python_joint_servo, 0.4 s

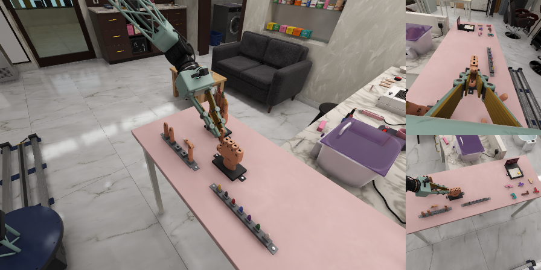R joints 15 68 70 -70 53 -53, 963 -516 959, 0 -77 -64, -100 2 -2, 18. Torso joints 265. Camera 571 -895 1395, 49 58 -65, 79 -62 3
arm.servo_j([0.267, 1.189, 1.217, -1.213, 0.920, -0.924])
arm.gripper.move(0.018)
torso.move(0.265)

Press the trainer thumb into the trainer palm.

arm.servo_j([0.267, 1.196, 1.230, -1.250, 0.907, -0.887])
arm.gripper.move(0.009)
